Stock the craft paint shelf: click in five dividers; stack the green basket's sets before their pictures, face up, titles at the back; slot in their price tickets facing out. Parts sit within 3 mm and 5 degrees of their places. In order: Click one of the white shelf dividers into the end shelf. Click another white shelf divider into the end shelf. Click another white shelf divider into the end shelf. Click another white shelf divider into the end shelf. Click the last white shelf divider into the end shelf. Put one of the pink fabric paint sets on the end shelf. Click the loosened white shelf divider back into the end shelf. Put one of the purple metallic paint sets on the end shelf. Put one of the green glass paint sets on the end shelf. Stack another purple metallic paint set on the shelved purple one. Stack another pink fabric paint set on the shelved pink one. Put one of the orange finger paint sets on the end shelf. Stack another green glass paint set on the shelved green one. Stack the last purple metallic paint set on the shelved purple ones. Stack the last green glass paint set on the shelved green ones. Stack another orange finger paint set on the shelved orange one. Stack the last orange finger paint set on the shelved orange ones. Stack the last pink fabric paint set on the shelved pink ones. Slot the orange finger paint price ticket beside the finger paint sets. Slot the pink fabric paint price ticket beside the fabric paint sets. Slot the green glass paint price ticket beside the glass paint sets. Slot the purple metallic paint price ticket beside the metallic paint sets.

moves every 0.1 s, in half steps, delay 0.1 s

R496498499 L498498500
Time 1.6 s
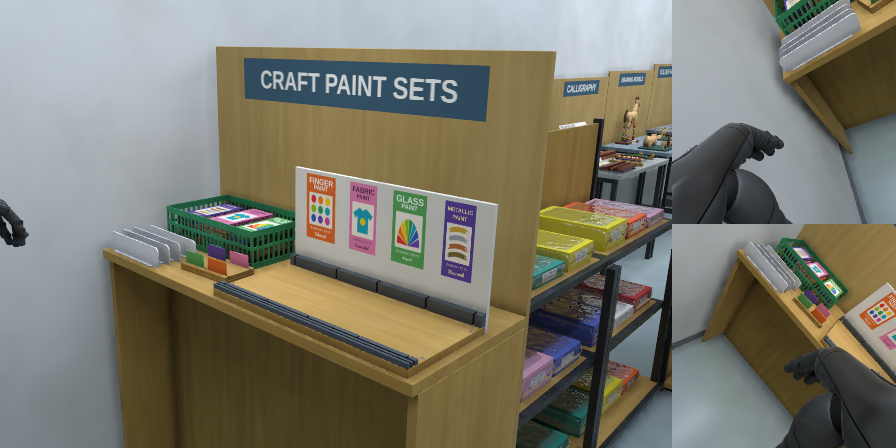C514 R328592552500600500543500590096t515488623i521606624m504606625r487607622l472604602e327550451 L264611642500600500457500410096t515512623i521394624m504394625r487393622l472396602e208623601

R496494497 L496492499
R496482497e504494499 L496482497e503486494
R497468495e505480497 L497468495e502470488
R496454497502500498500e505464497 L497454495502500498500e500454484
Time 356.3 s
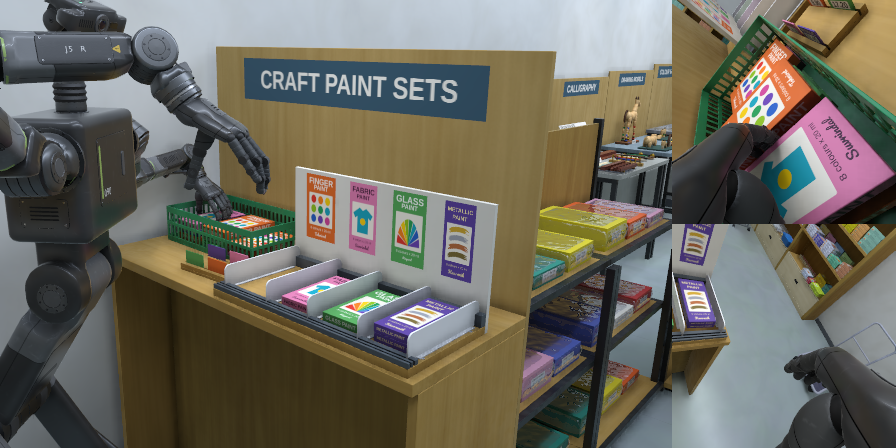C514 R455549503500600500600500495096t515488623i521606624m504606625r487607622l472604602e363505465 L396633769510599510428500569096t515516621i521391622m504390623r488390620l472393600e346586714

Li500500501
hold
Li500501500r500501500l500501501
Lt500494502i500502500m500506502r500507502l500505504
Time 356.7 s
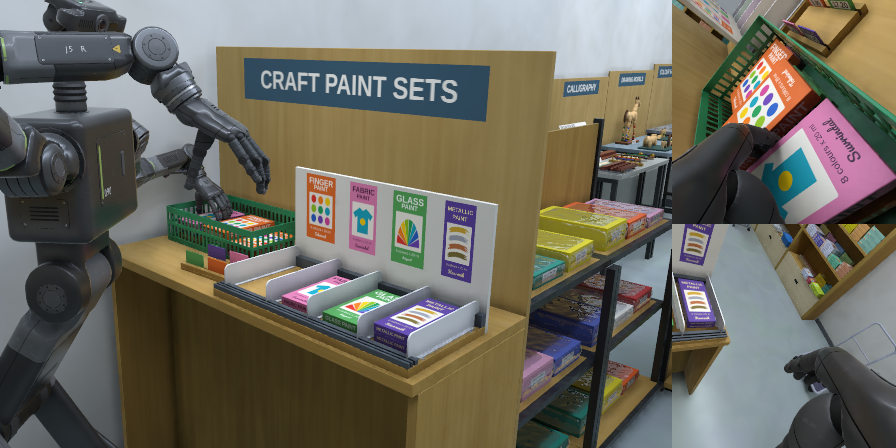C514 R455549503500600500600500495096t515488623i521606624m504606625r487607622l472604602e363505465 L396633769510599510428500569096t515516621i521390622m504390623r488390620l472393600e346586714

Lt500489503i500501500m500511502r500512502l501509506
Lt500489503m500511502
Li500499500r500501500l500502501
Lt499500500i500502501m500501501r500501500l500499500
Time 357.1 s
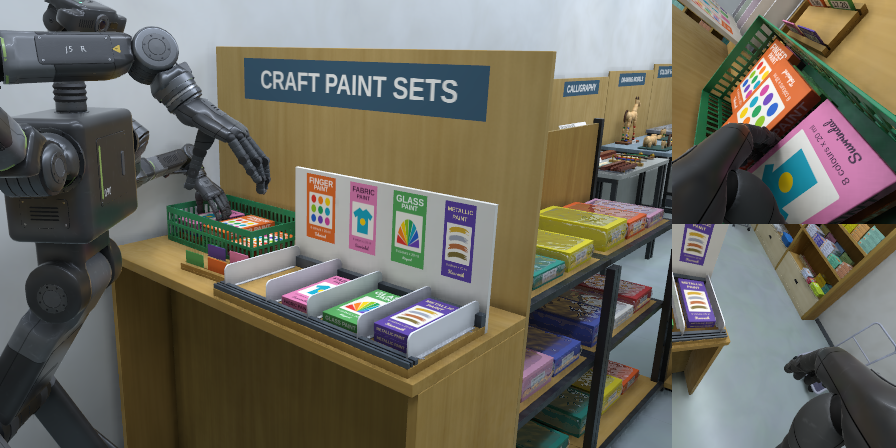C514 R455549503500600500600500495096t515488623i521606624m504606625r487607622l472604602e363505465 L396633769510599510428500569096t515510623i521391623m504397625r488398621l472400605e346586714

Lt499493502i500506502m500503501r500502501
Lt499485502i500509502m500505500r500504501
Lr500503501
Lt500480504i500510503m500511500l500501500
Lt500478504i500512504m500515500l500505502
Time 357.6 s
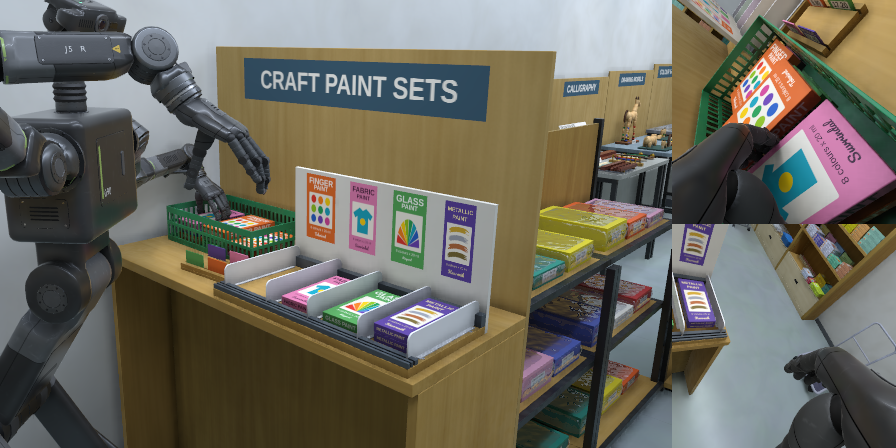C514 R455549503500600500600500495096t515488623i521606624m504606625r487607622l472604602e363505465 L396633769510599510428500569096t515508623i521396624m504397625r487397622l472401605e346586714

hold
Lm501513500
hold
hold
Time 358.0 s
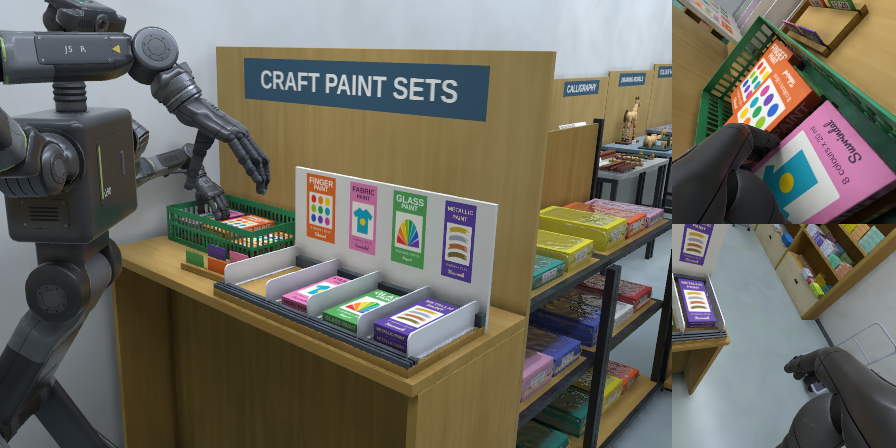C514 R455549503500600500600500495096t515488623i521606624m504606625r487607622l472604602e363505465 L396633769510599510428500569096t515509624i521396625m504399625r487398622l473410609e346586714

L500496500
L500492500
L500486498
L502480498
L503474496t499477503i499511502m500512500
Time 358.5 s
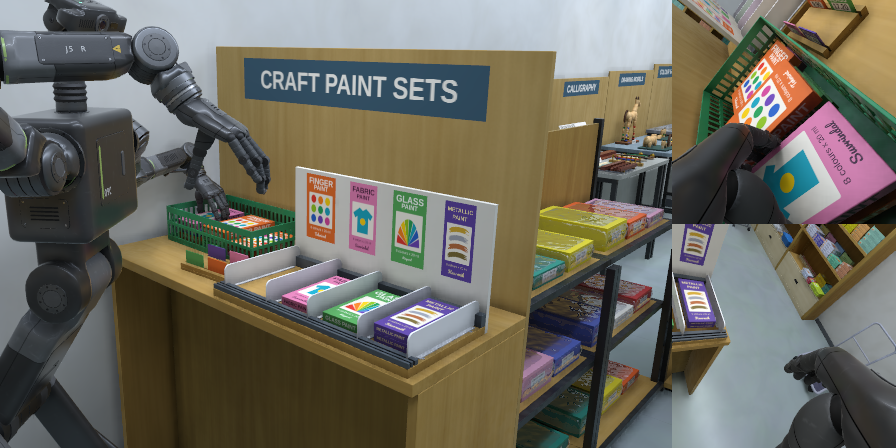C514 R455548503500600500600500495096t515488623i521606624m504606625r487607622l472604602e363505465 L395632769510599510428500569096t516509624i522396625m504399625r487398622l473410609e346586715

L505474497
L503480496
L502490498
hold
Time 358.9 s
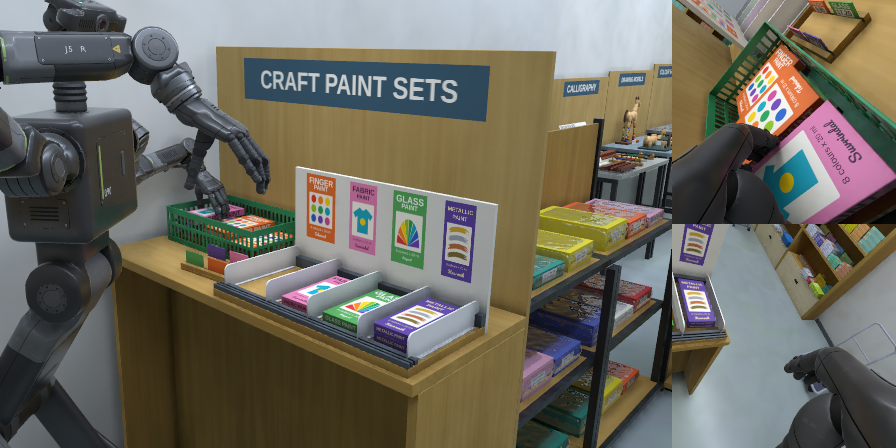C514 R455549503500600500600500495096t515488623i521606624m504606625r487607622l472604602e363505465 L396628769510599511428500569096t516509624i521398625m504399625r487398622l473410609e345585715

hold
L502494498
L502486498
L503472496
L503448496
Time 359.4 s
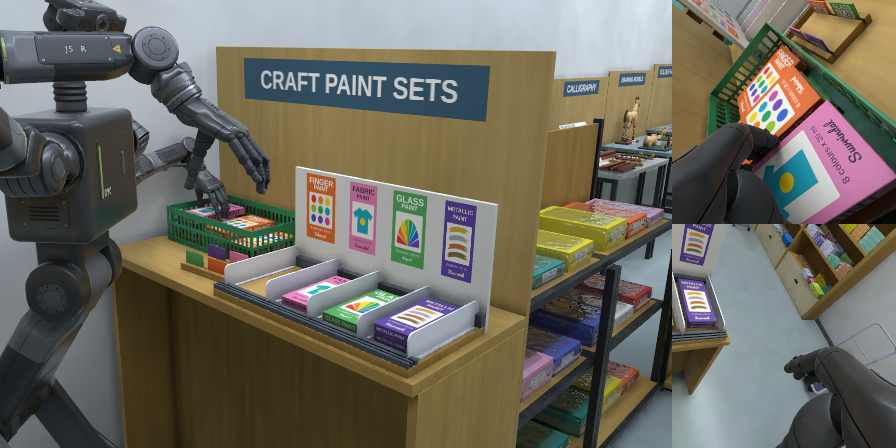C514 R455549503500600500600500495096t515488623i521606624m504606625r487607622l472604602e363505465 L396627769510599510428500569096t516509624i521398625m504399625r487398622l473409609e345585715

L503426490e489478507
L508422473t498478503i500508502r501503500e480486499
L515430450500500500500e473502488
L525452419
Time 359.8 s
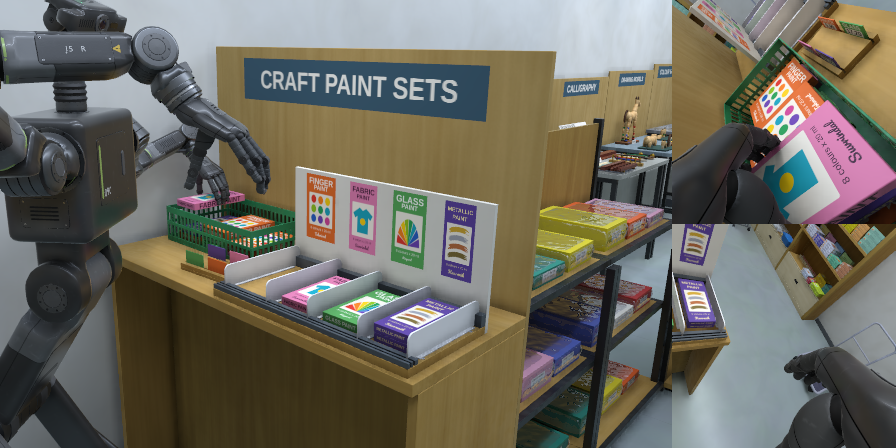C514 R455548503500600500600500495096t515488623i521606624m504606625r487607622l472604602e363505465 L396614766510599511428500569096t516509624i521398625m504399625r488398622l473409609e343582716

L533474393
L539492374498498498500
L543500365
L543502361e470546452
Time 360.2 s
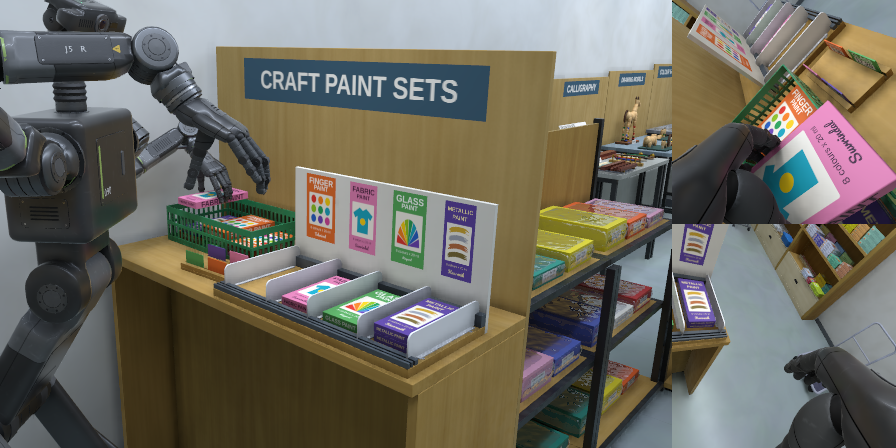C514 R455549503500600500600500495096t515488623i521606624m504606625r487607622l472604602e363505465 L403610745511599511427500569096t515509624i521397625m504399625r488398622l473409608e336589709

L543504361e475536458
L545504361
L549502365t498478503r500504501
L558502371496498497500
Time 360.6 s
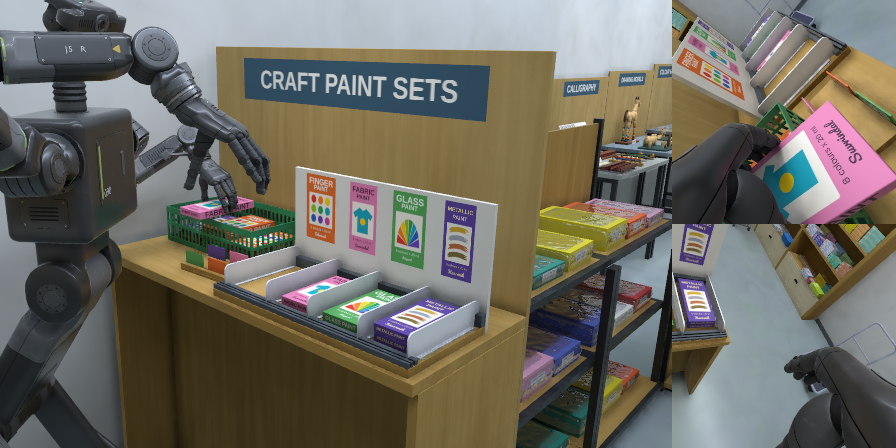C514 R455549503500600500600500495096t515488623i521606624m504606625r487607622l472604602e363504465 L411611718511599511427500569096t515509624i521397625m504399625r488398622l473409608e332597700

L569502378
L582502384497498495500
L590502389497500495500
L593500392497500495500
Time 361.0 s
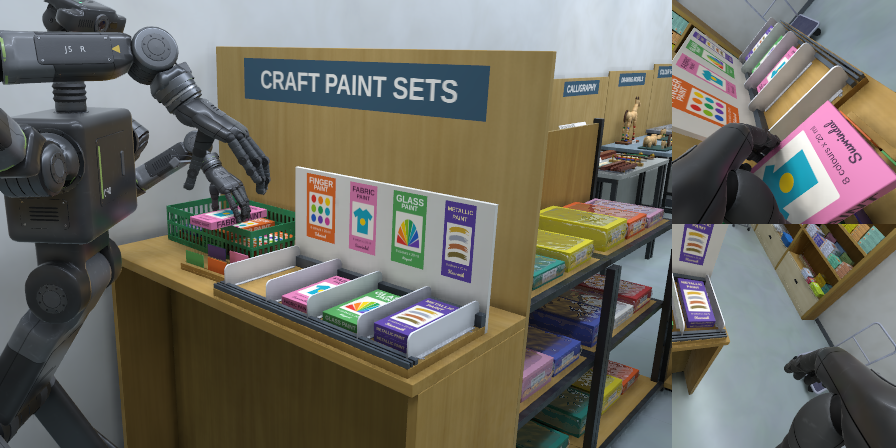C514 R455549503500600500600500495096t515488623i521606624m504606625r487607622l472604602e363504465 L425612694512599510426502568096t515509624i521397625m504399625r488398622l473409608e336601700

L595500392
L597500392497500495500e603490542
L599502392e618488536
L597504398e628486525
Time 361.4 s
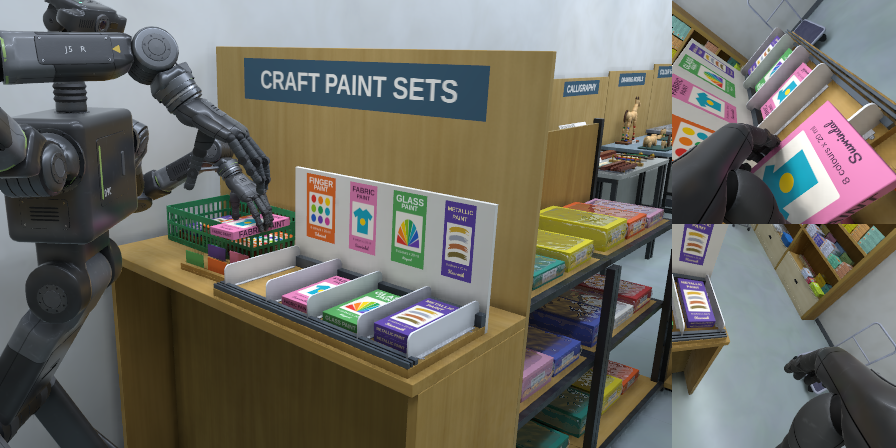C514 R455549503500600500600500495096t515488623i521606624m504606625r487607622l472604602e363505465 L443612672514599508427505568096t515509624i521397625m504399625r488398622l473408608e353599708

L596506402e639494505
L598508404500500500500e642514477
L602510405502500502500e644532447
L604510403e640538424
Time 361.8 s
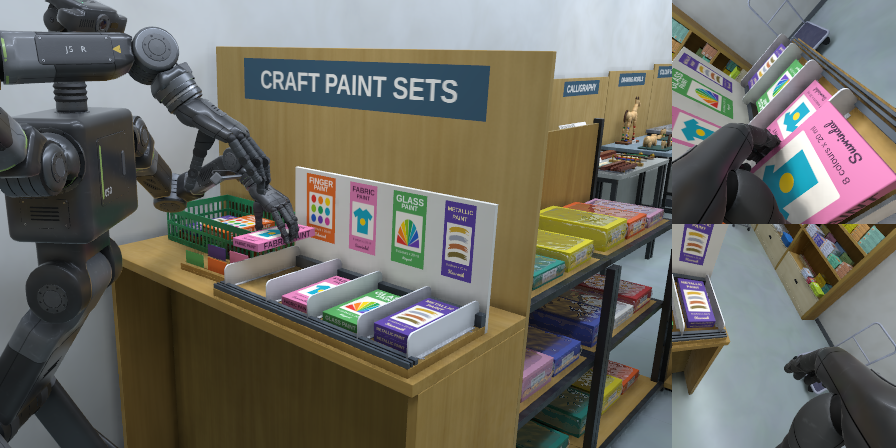C514 R455549503500600500600500495096t515488623i521606624m504606625r487607622l472604602e362505465 L461614652513599508427504568096t515509624i521397625m504399625r488398622l473408608e379599710

L604512403502500502500e629532411
L602512403502502502500e616524405
L597514408504502503500
L581518424
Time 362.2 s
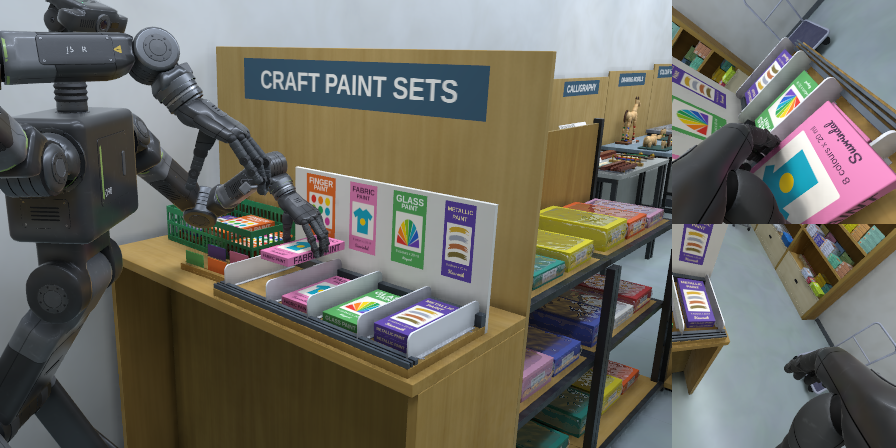C514 R455549503500600500600500495096t515488623i521606624m504606625r487607622l472604602e362504465 L481617633510599509427501568096t515509624i521397625m504399625r488398622l473408608e405605693

L562520444
L537520467
L518516486
L504508499500500500500
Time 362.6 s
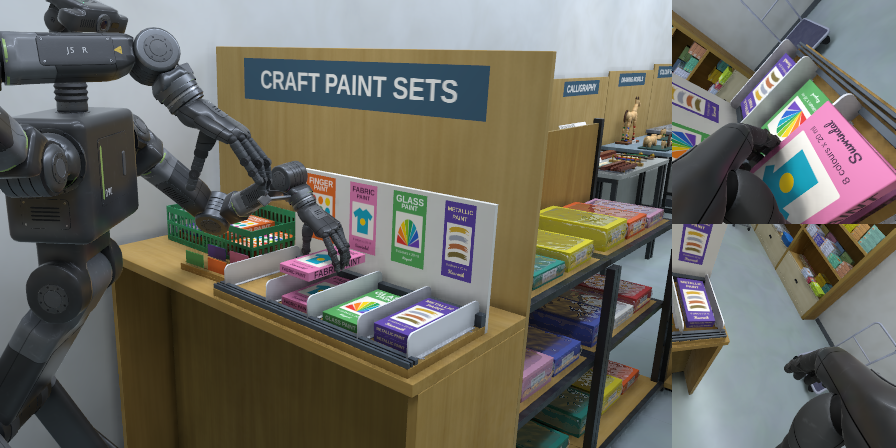C514 R456549503500600500600500495096t515488623i521606624m504606625r487607622l472604602e362504465 L492621623510599510427500568096t515509624i521397625m504399625r488398622l473408608e417606680

L500502502
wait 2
Li500507502m501513500
hold
L497498506
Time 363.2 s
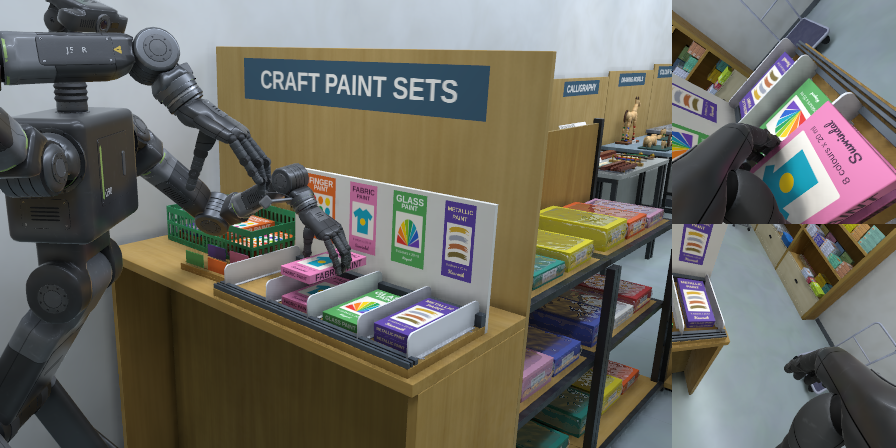C514 R456549503500600500600500495096t515488623i521606624m504606625r487607622l472604602e362505465 L492622623509599510427500568096t515509624i521397625m504399625r488398622l473408608e417606680

hold
hold
hold
L498506502498500498500
L498514500496500497500
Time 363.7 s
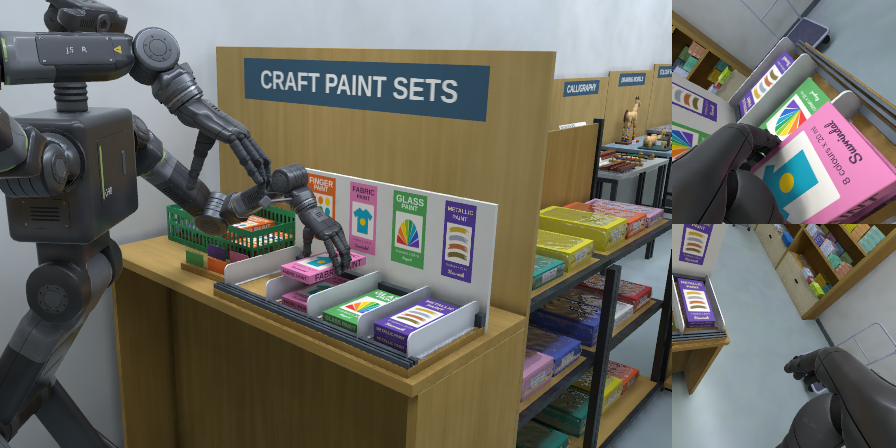C514 R455549503500600500600500495096t515488623i521606624m504606625r487607622l472604602e362505465 L492622623509599510427500568096t515509624i521397625m504399625r488398622l473407608e416606680

L498524500
L500528502
L500532502498500500500
L500532502
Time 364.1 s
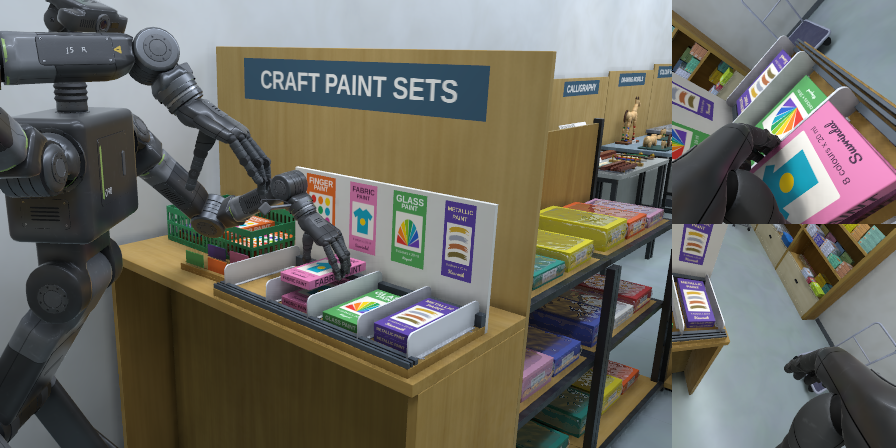C514 R455549503500600500600500495096t515488623i521606624m504606625r487607622l472604602e362505465 L492627623510599508427502568096t515509624i521397625m504399625r488398622l473407608e414608680

L498530500
L498526500
L498520500
L500512502
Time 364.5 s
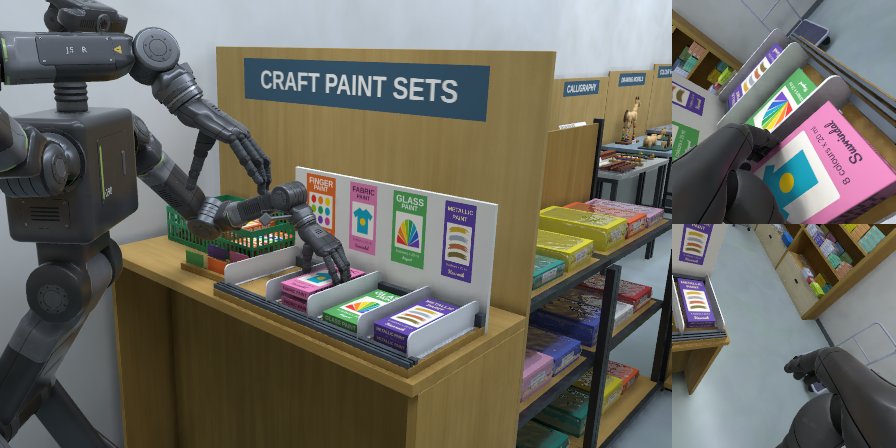C514 R455549503500600500600500495096t515488623i521606624m504606625r487607622l472604602e362505465 L492633623510599508427502568096t515509624i521397625m504399625r488398622l473407608e411610680

L500504502
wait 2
Lt500490502i500503501m500507500r500502501l500499500
Lt501500500i500501500m500501500r500501500l500499500
Lt500501500i500499500m500499500r500499500
Lt500501500i500499500m500498500r500498500l500499499
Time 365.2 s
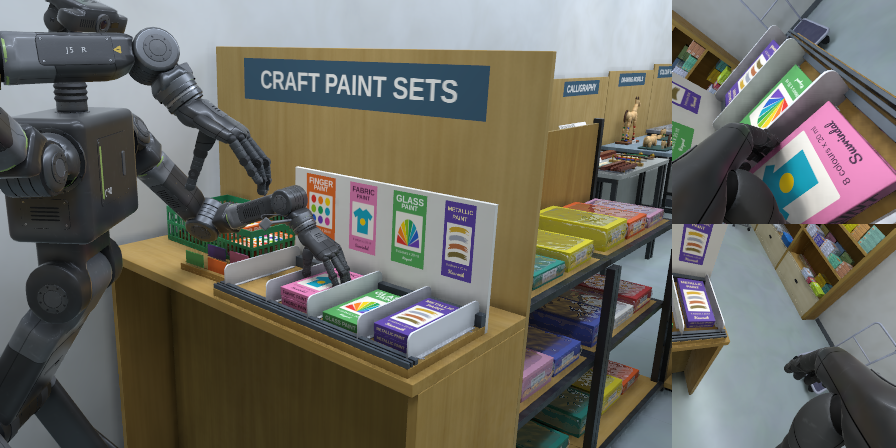C514 R455549503500600500600500495096t515488623i521606624m504606625r487607622l472604602e362505465 L492635623510599508427502568096t515510623i521396624m504399625r488398622l473407608e411611680

Lt500501500i500498500m500497500r500497500l500497499
Lt500502500i500499500m500497500r500497500l500496498
Lt500505498i500498499m500494499r500495499l499492496
Lm500493498r500497499l500493496
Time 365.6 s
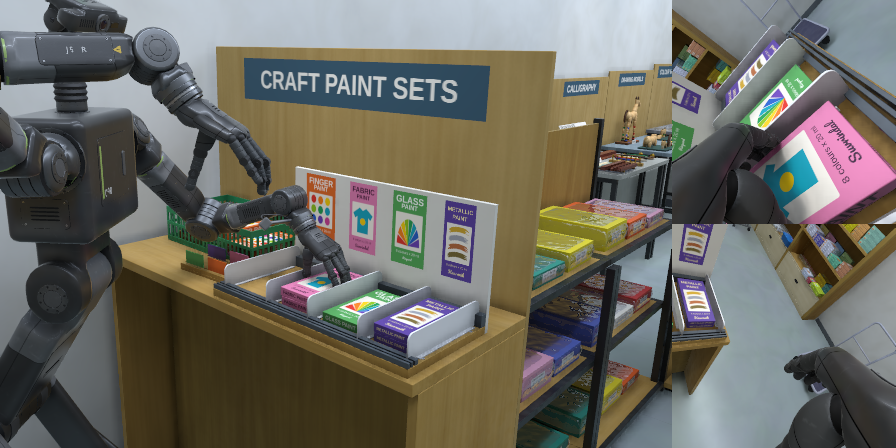C514 R455549503500600500600500495096t515488623i521606624m504606625r487607622l472604602e362505465 L492635623510599508427502568096t515510624i521392623m504397626r488395622l473406607e411611680

Lt499506498i500499500m500492498l499489494
Lt499507498i500501500m500491497
L500496502498500498500
L500494502497500495500t499508497m500490496
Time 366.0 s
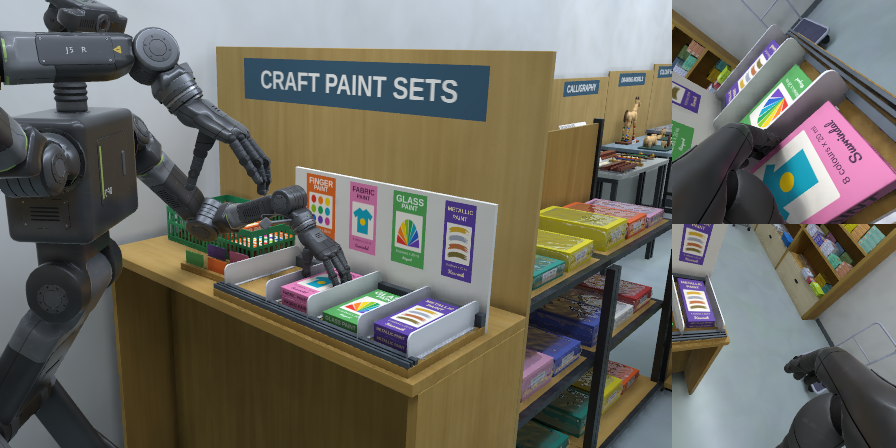C514 R455549503500600500600500495096t515488623i521606624m504606625r487607622l472604602e362505465 L492635623510599508427502568096t515510623i521391623m504396626r487392621l473399604e411611680

L498490502495502493500t499508497m500489496
L498484502493502491500t499509496i500501500m499488496l499496498
L496480501493502493500m499487496
L498474502495502493500t499510496m499487497
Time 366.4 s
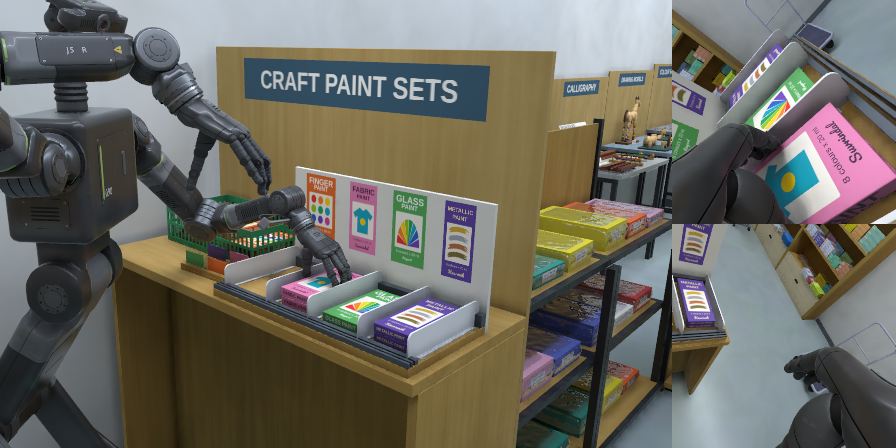C514 R456549503500600500600500495096t515488623i521606624m504606625r487607622l472604602e362505465 L492634623514599505427507568096t515511624i521394624m504396625r487392621l473398603e409611681

L498468502t499511496i500497499m499488497
L498462502t499511495
L498446502m500493498
L497440504m501502501
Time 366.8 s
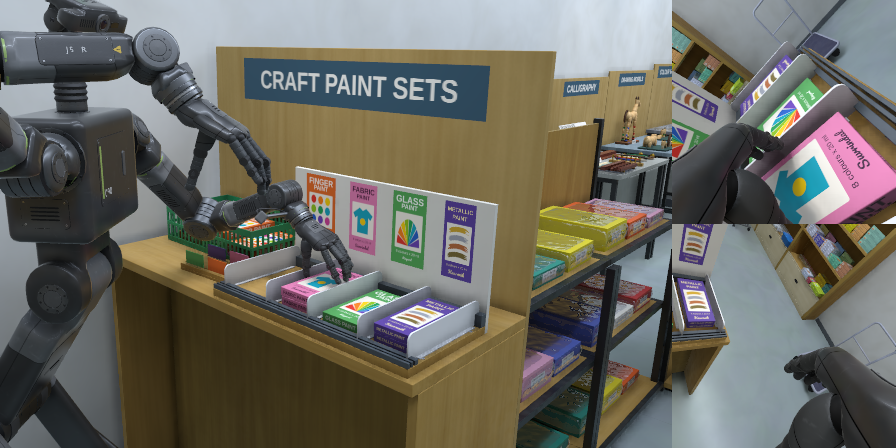C514 R455549503500600500600500495096t515488623i521606624m504606625r487607622l472604602e362505465 L492628623517598502428511569096t515512623i521394624m503385622r487392621l472394601e409610682

L497446506m501508503
L498462502t501496502m500509503
L500482502t501493504
hold
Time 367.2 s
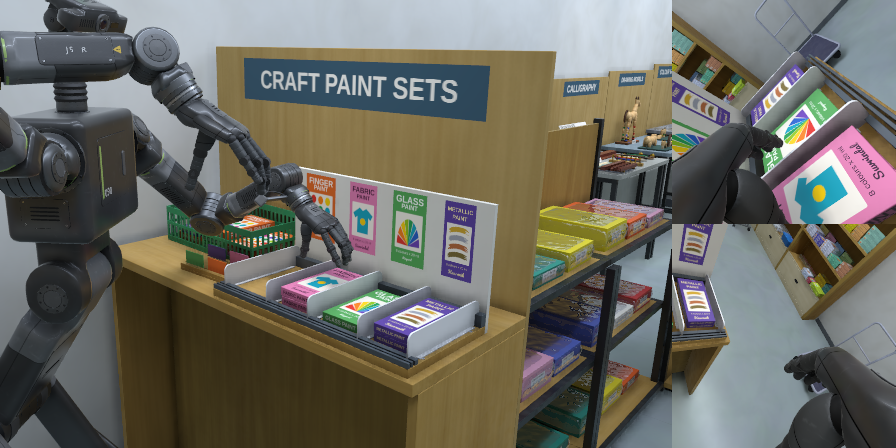C514 R455549503500600500600500495096t515488623i521606624m504606625r487607622l472604602e362505465 L492618623517599502428511569096t514521619i521393624m504390624r487392621l472394601e413607683

Lm500501500
Lt500499500
L498498502t500500499i500499499m500499499r500499500l500499499
L497494506t500506496i500494496m500493496r500493496l500495496
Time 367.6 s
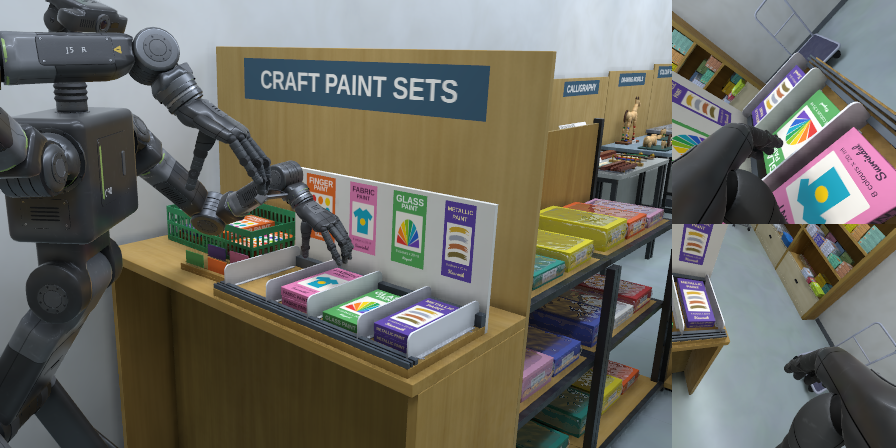C514 R455549503500600500600500495096t515488623i521606624m504606625r487607622l472604602e362505465 L492618623517599503428510569096t515514622i521393624m504392625r487392621l472394601e414607683

L492488511t500511494i500488492m500488492r500488492l500491494
L482482530500498500500t498511494i500487492r500491494
L469480552502494502500r500494496
L453484580502492502500t500503498l500495496
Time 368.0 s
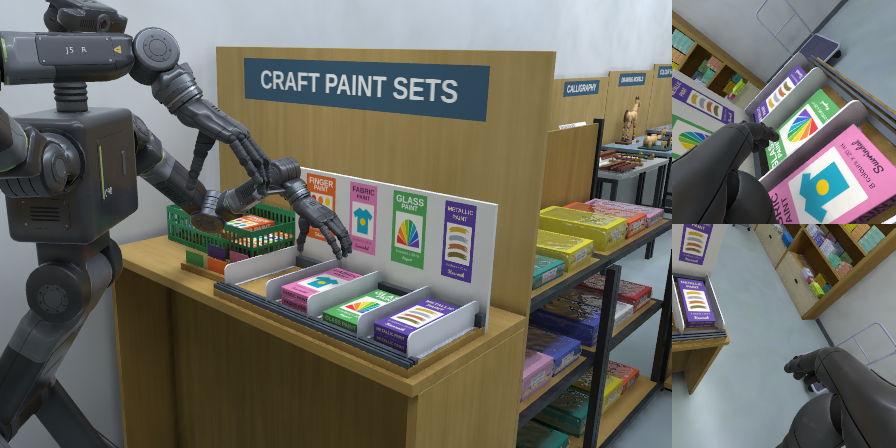C514 R455549503500600500600500495096t515488623i521606624m504606625r487607622l472604602e362505465 L490615627517599503427510568096t514524616i521382617m504381617r487381614l472388597e413606685

L440488603502490502500l499495496
L431492618504488503500e410478583
L427494623504488503500e398470583
L423496621504488503500e388460580
